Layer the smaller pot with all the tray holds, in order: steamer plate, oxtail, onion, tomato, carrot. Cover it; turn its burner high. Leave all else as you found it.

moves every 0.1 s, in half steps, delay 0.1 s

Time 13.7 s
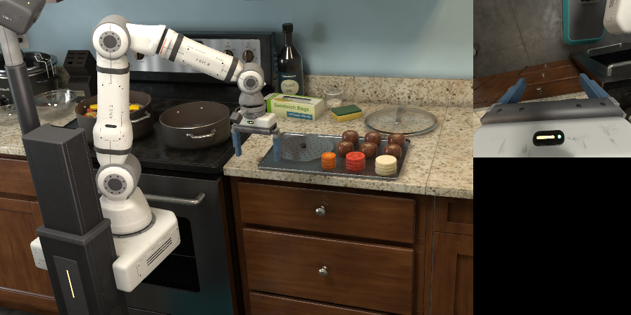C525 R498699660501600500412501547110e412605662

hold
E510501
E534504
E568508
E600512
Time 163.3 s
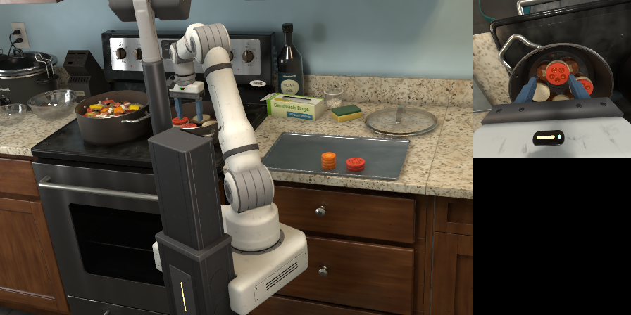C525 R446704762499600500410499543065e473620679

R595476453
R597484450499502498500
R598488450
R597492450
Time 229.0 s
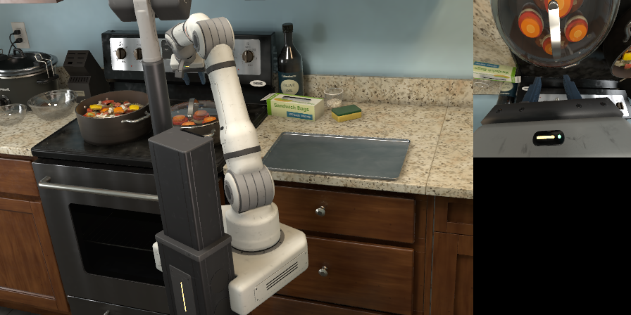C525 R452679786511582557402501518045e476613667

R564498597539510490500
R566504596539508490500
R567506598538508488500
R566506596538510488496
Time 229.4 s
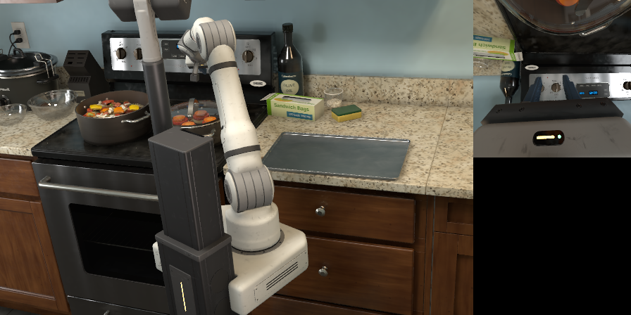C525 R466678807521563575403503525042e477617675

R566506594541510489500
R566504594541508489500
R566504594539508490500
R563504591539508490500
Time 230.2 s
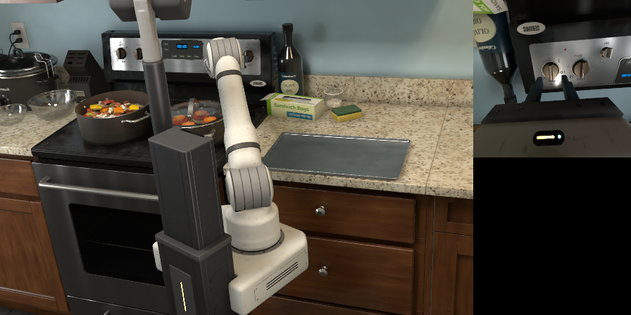C525 R490680842537518591407500537036e480637702

hold
hold
hold
R508502514500500500494
R514504531500498500500
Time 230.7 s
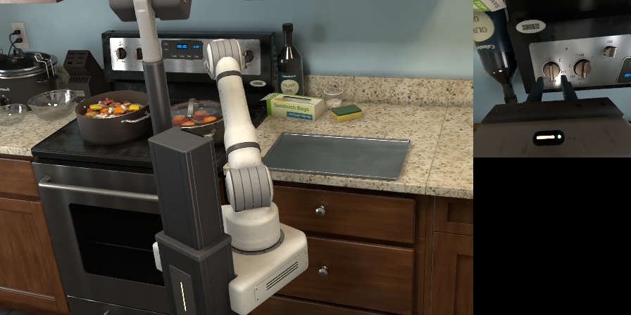C525 R490680842537517591407500537035e480637702

R519506541500498500497
R516506537
R514504529
R511504526
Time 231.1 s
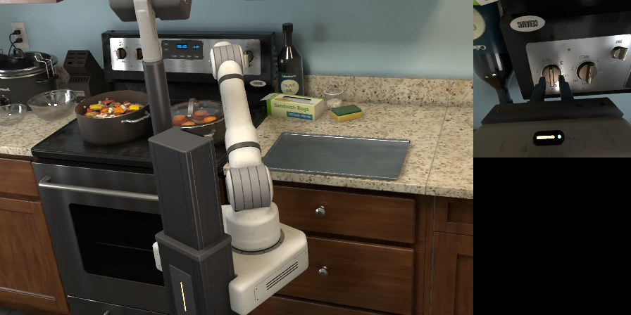C525 R494681850536517592407500537026e482645708

R506502515
hold
hold
R500500500500500500494
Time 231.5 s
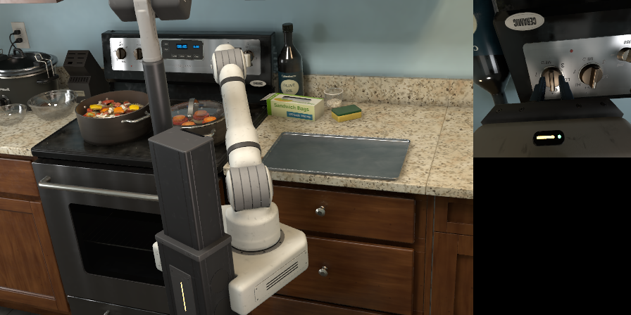C525 R495681852536517592407500537026e482647709

hold
hold
R499498498500500500494
hold
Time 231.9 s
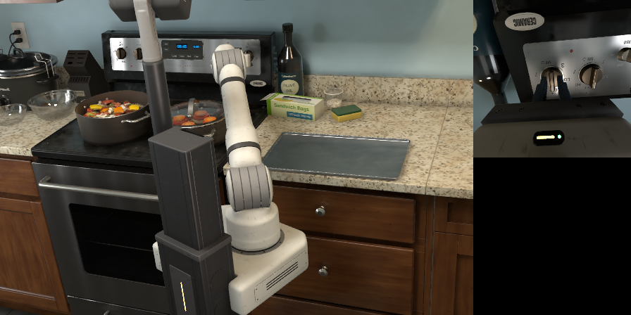C525 R495681852536517592407500537016e482647709

R500500500500500500495
R500500500
R500500500500500500497
hold
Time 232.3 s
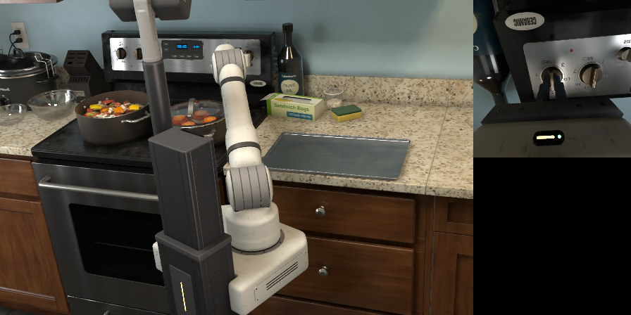C525 R495681852536517592407500537010e482646709

hold
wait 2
R500500500504500507500
R500500500506502517500
R500500500508504525500
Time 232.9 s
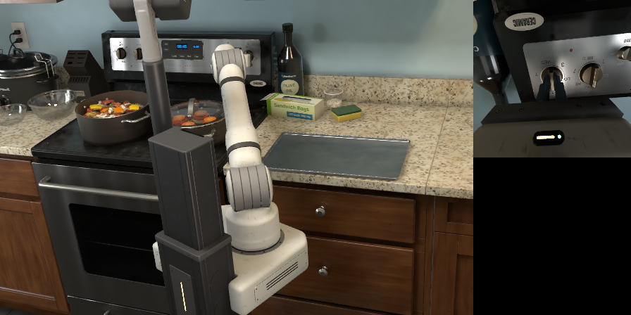C525 R495681852536517592407496538010e482647709

R498500501512506530500
R498500501512506532500
R498500501512506532500
R498500501512506532500
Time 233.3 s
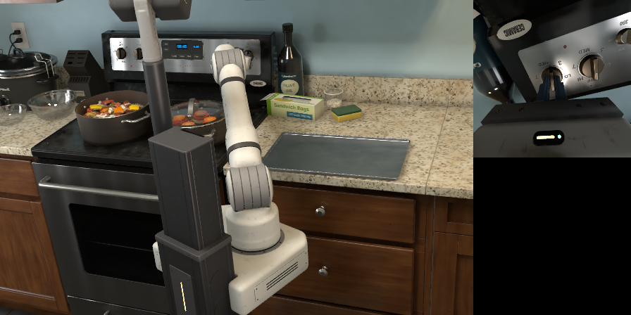C525 R495681852537517591413473540010e482647710

R498500501512506532500
R498500501512506532500
R498500501512506532500
R499500502512506532500
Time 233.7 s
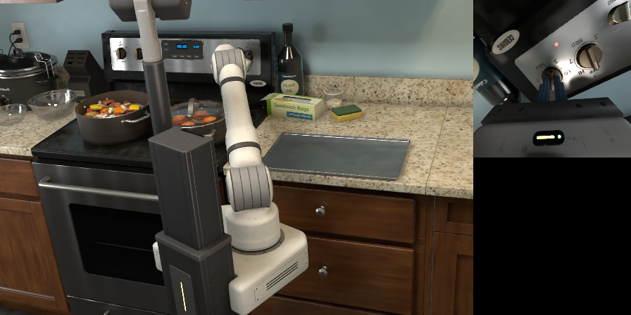C525 R495681852537517591422452540010e482647709

R499500502512506532500
R499500502511504526500
R499500502507502519518
hold
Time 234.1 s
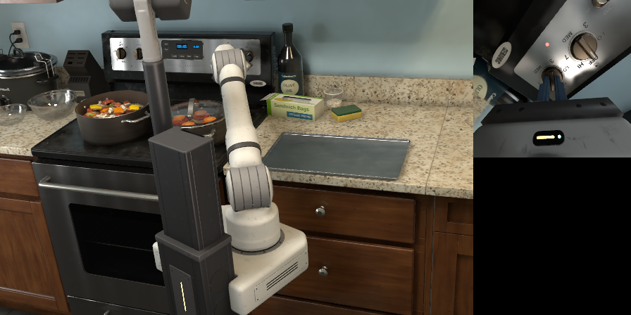C525 R495681852536517592437432537010e482647710

R499500502501500502500
hold
R499498498
hold
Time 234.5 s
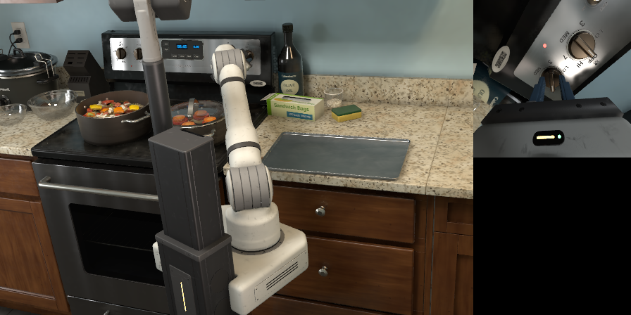C525 R495681852536517592439430537028e482647710

hold
hold
R492494477
R482490455499500498511
R476482438494496491500
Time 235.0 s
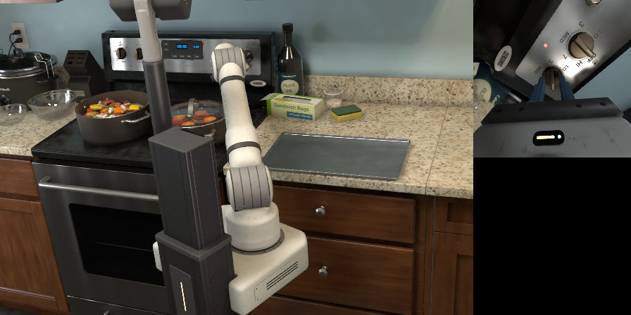C525 R494681849536517592439430537028e482645708

R477482436487494483524
R482482441484492477500
R482482445483490473519
R483482449483490473500
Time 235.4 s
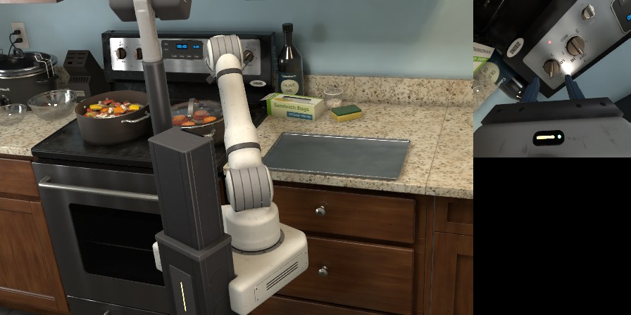C525 R489677837534520592428442539056e481633698

R485484450483490475509
R487488460485492481500
R491492471488494487500
R495496487494498493500
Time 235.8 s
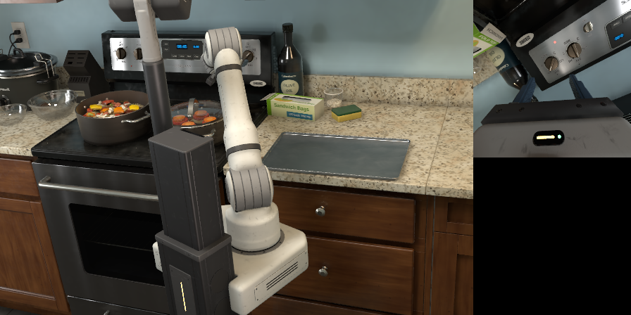C525 R486674827532525591418459540069e481625689

hold
R500500500
hold
hold
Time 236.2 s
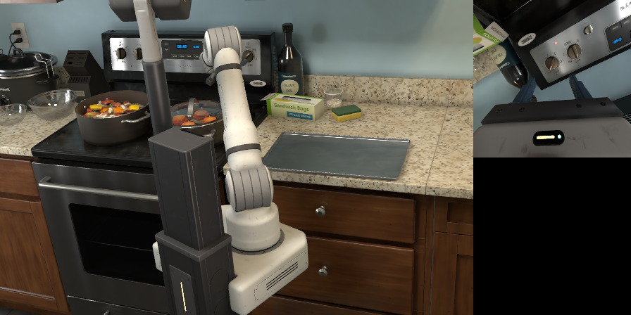C525 R486674826532526591417462540069e481624687

hold
hold
hold
hold
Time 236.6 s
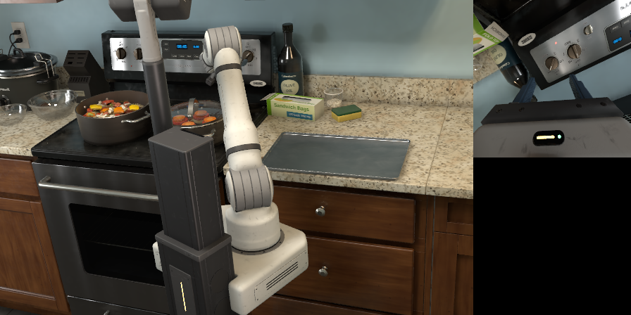C525 R486674826532526591417462540069e481624687

hold
hold
hold
hold
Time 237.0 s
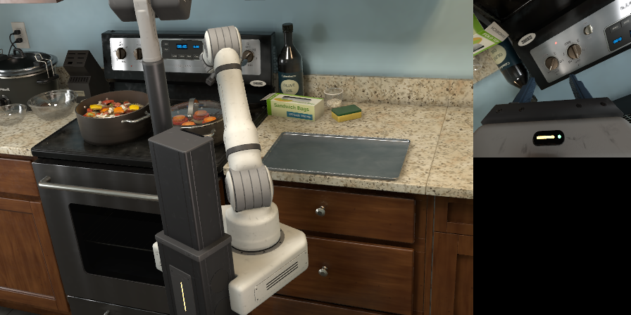C525 R486674826532526591417462540069e481624687

done
